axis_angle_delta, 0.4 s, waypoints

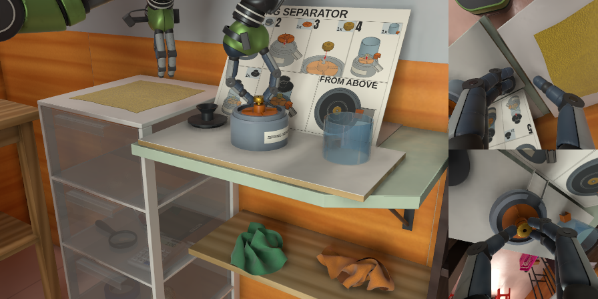R 659 21 110, 17 -13 -98, 79 -57 21, 17, tips 0 -18 144, 12 16 146, -12 17 146. L 573 273 137, 0 0 -100, 26 97 0, 32, tips 0 25 145, 12 -24 147, -12 -24 146. Camera 88 -741 354, 50 79 -35, 84 -54 -2

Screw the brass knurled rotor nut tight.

right position: 0.1 0.1 0.0; rotation: 0.01 0.00 -1.00 59.3; gripper: 0.2; thumb: 0.0 0.9 -0.3; index: 0.0 -0.8 -0.3; middle: 0.0 -0.7 -0.2
left position: 0.0 0.0 0.0; gripper: 3.3; thumb: 0.0 0.0 0.0; index: 0.0 0.0 0.0; middle: 0.0 0.0 0.0
